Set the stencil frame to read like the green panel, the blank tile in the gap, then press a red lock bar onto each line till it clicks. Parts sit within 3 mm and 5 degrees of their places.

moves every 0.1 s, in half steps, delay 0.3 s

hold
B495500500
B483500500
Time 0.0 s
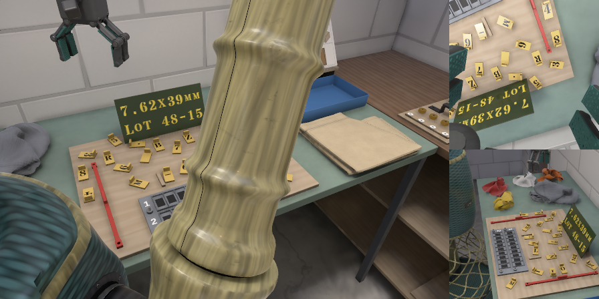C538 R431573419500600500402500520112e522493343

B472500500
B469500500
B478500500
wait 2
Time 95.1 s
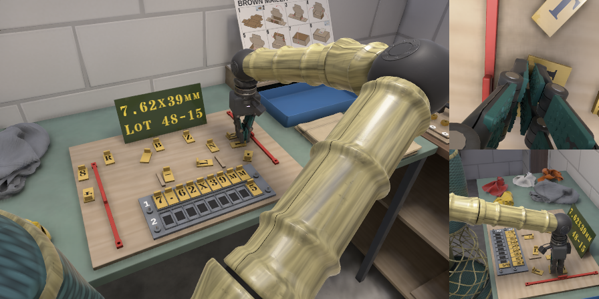C538 R518648458500600500404500470005e570553356

R486472433500444500500e540498456
R484490407498422500500e549502444
R480496390498408501500e555506437
R478498383498402501500e555512436
R478498383498400501500e553516437
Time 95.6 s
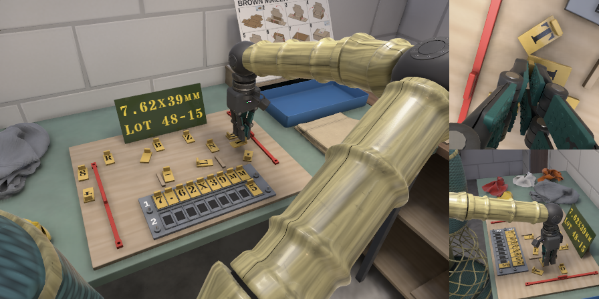C538 R516640446501600501419501441005e575549349

R478500383496400501500e548518440
R478500383496400499500e543520443
R480502400498414500500e537520450
R485506422498434501500e528518462
R490510450498456501500e516514479
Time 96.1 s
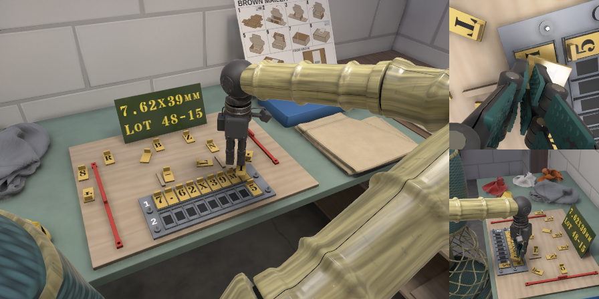C538 R510640414500600500501500400005e589552331

R496510476498478500500
R498506493
hold
hold
hold
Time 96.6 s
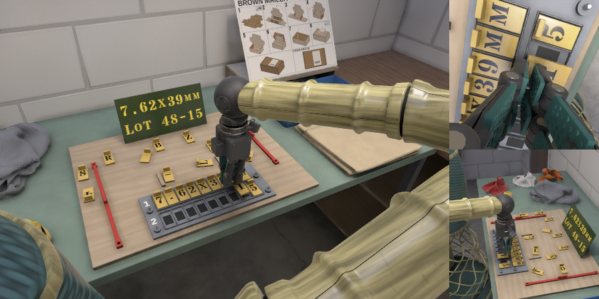C538 R508641399500600500544500410005e596556322

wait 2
R503504503500498500500
R509508504
R511512507
R511514507
R507512504
R502508500
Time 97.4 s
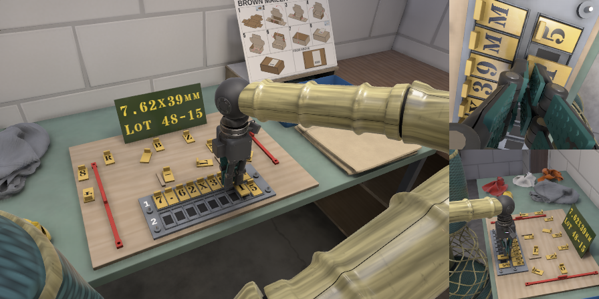C538 R509642399500600500545500411005e596557322

R500508500
R498508500
hold
R500502502
hold
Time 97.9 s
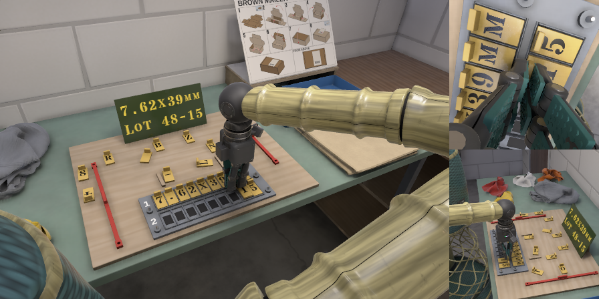C538 R510646400500600500545500411005e597558323

hold
R498500500
hold
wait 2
R500500502500500500510
hold
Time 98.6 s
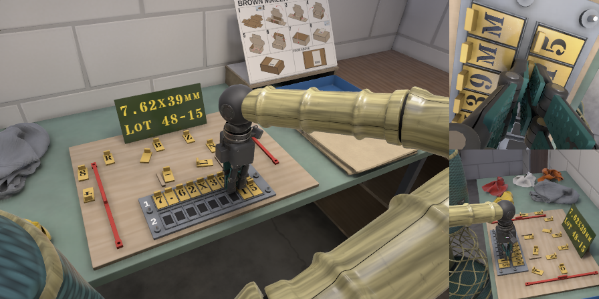C538 R510647400500600500545500411005e597558323

hold
hold
R498494500
R498488500
R496482499
R494474500e498496500
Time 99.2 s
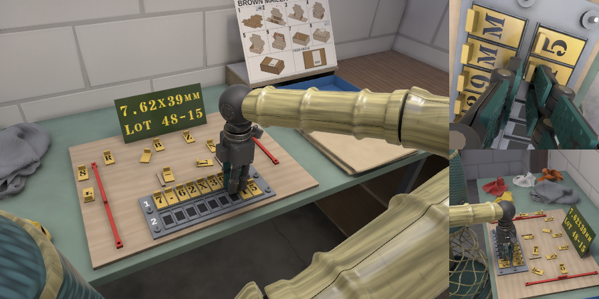C538 R510647401500600500545500411016e597558323

R475476508500502500500
R448488518500504500500
R414496530500506500500e447474573
R387498540500508500500e426472597
R373500544500508500500e412470606
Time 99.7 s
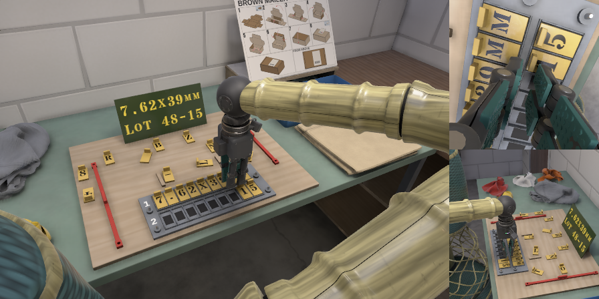C538 R508641401500600500544500410016e595556324

R365500546500508500500e401472605
R374500543502508500500e402480593
R389500538501508502500e413486575
R421500526501506502500e438494550
R455500515
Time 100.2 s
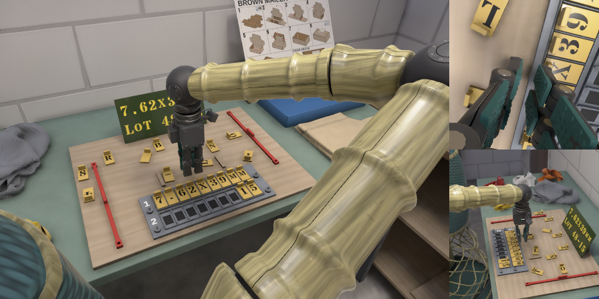C538 R478641412501600499538499407016e574548349

R482498508501502502500
hold
R498500500500500500500
hold
hold
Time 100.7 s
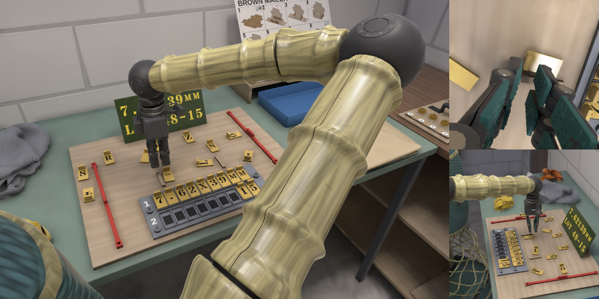C538 R459641418500600500533500406016e559546362

hold
R502502500
R502506500
R502514500
R500522498
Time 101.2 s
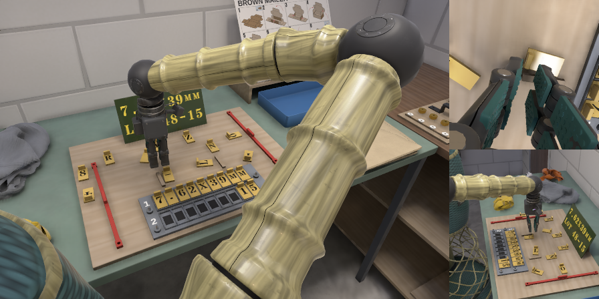C538 R459641418500600500533500406016e558546362

R500526498
R500524500
R500516500
R500510500e503510503
hold
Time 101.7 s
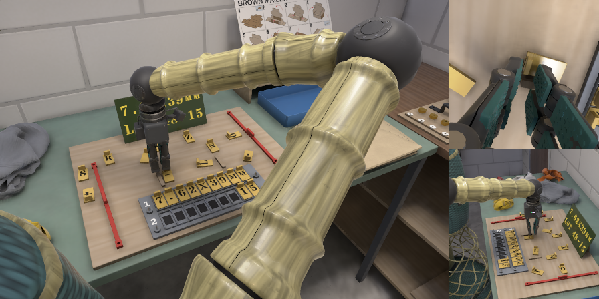C538 R460646418500600500534500406016e558547363

hold
hold
hold
R500500500500500500484
hold
hold
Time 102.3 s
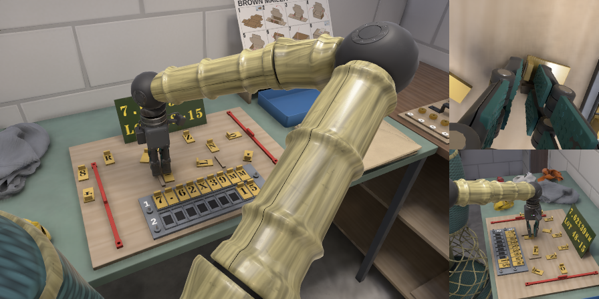C538 R460648418500600500533500406016e558549364

hold
R498496500
R498488500
R503476497
R512462493
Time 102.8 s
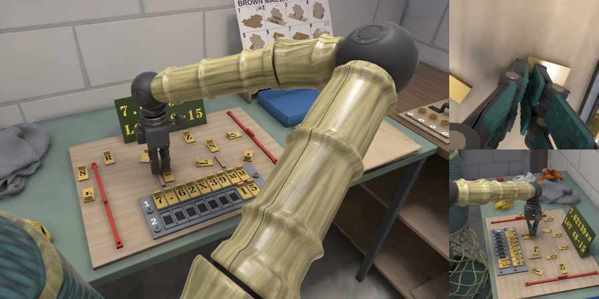C538 R460648418500600500533500406005e559549364

R531460483500498500500e533488467
R557470469500494500500e556498450
R583486455500492500500e575506432
R605494444498492500500e589512415
R610496439498492500500e592518406
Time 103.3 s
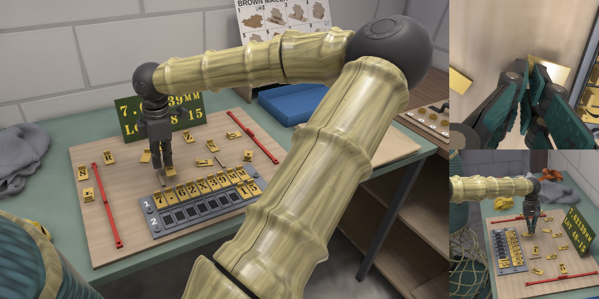C538 R463641416500600500534500406005e562546359

R608500440498490500500e589526401
R593504449499492498500e571526413
R571508462499494498500e550522434
R543510478e528516462
R517510490
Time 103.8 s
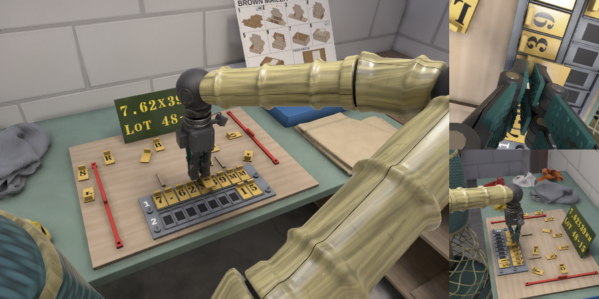C538 R490639401499600500542501409005e586550335

R503506497
hold
hold
hold
R500500500
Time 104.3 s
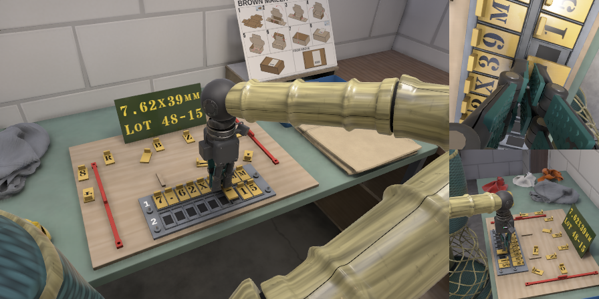C538 R501641396500600500544500410005e594554325

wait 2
R503502503
R509508504
R513512505
R513514505500498500500
R507512504
R501510502
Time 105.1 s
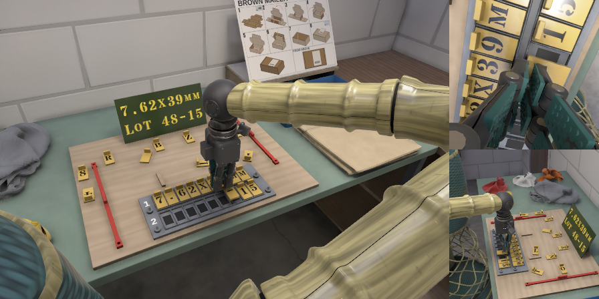C538 R502642396500600500544500410005e594555325

R500508500
R500508500
hold
R498502500
hold
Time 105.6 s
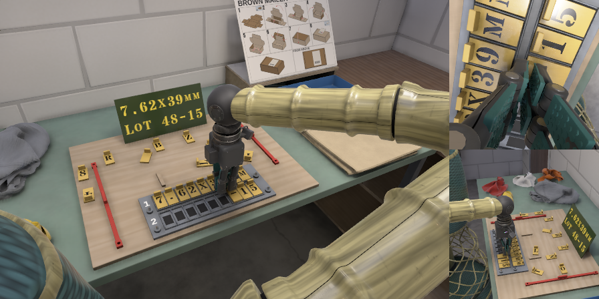C538 R504645397500600500545500411005e595556325

hold
R500500500
hold
R500500500500500500510
hold
hold
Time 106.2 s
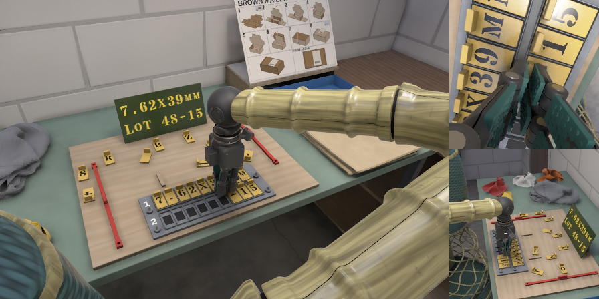C538 R504646397500600500545500411005e595557325

hold
R498498500
R498494500
R498486500
R489474501
R474468506e486486513
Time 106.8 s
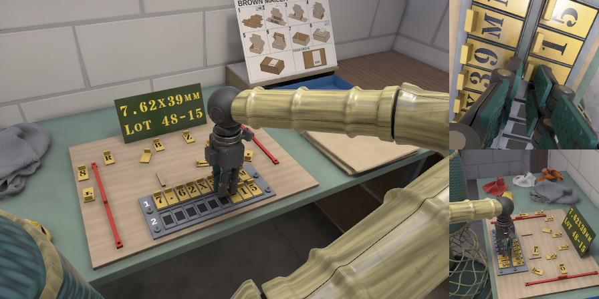C538 R504646397500600500545500411016e595557325

R445476513500502500500e469480540
R417488518e449472565
R391496522500502500500e429468585
R376498525500502500500e414470596
R372500526500502500500e406472596
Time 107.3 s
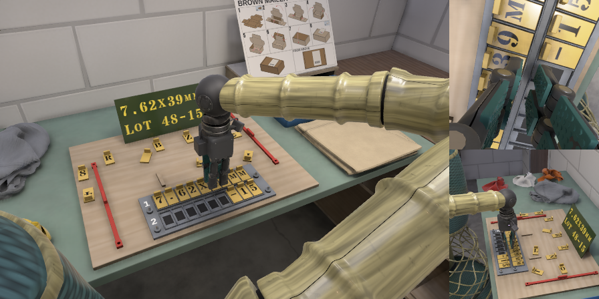C538 R496640399500600500544500410016e591553329

R369500527502504500500e401478591
R369500527e396482585
R369498527501502502500e394486578
R369498527501502502500e393490572
R371500527e390496567
